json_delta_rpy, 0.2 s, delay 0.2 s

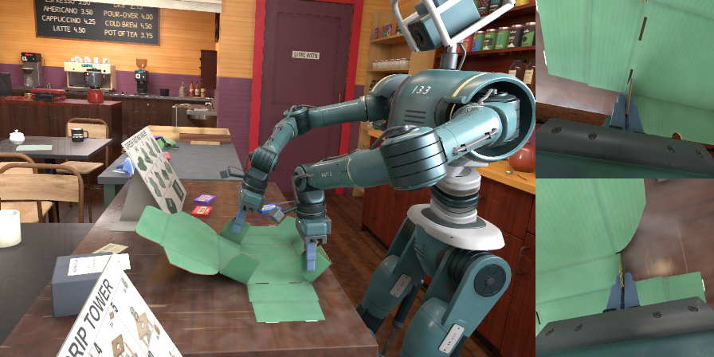R 535 -84 55, 33 -2 -94, 1 -100 2, 2. L 374 138 52, -7 0 -100, 1 -100 0, 2. Base. Camera 600 986 462, -13 -96 -24, -99 12 6

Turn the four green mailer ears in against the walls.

{"right": {"position": {"x": -4.3, "y": 0.4, "z": 0.9}, "rotation": {"roll": 0.0, "pitch": -4.4, "yaw": 0.1}, "grip": 0.00}, "left": {"position": {"x": 6.7, "y": 0.3, "z": -2.7}, "rotation": {"roll": -0.4, "pitch": 8.2, "yaw": -0.2}, "grip": 0.00}}
